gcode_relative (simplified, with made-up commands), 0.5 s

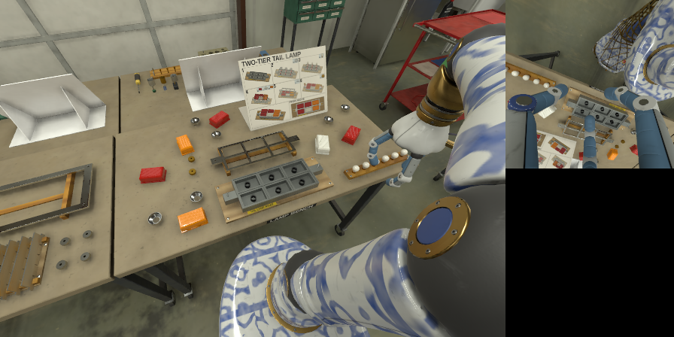R 219 -250 1159, 0 0 -100, 0 100 0, 59, tips 0 -45 147, 29 17 147, -29 17 147. Base. Camera 11 132 1547, 59 -16 -79, -26 -97 0

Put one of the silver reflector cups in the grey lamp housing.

G91 G1 X0.0 Y0.4 Z0.1 A0.0 B0.0 C0.0 S22.8
M100 (thumb) 0.0 19.5 0.1
M100 (index) -10.0 -6.0 0.3
M100 (middle) 10.0 -6.0 0.3
M100 (base) 5.1 52.8 0.0
